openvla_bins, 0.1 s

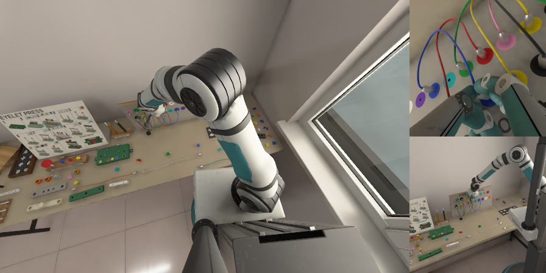R -276 -158 813, -15 -5 99, -22 -97 -9, 38, tips 0 28 100, 7 -3 143, 13 21 150, -19 22 144, -7 -3 144. Base. Camera 837, 0 -48 -87

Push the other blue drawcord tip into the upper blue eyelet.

128 127 128 128 128 128 65 128 128 128 128 128 128 128 128 128 128 128 128 128 128 128 128 128 128
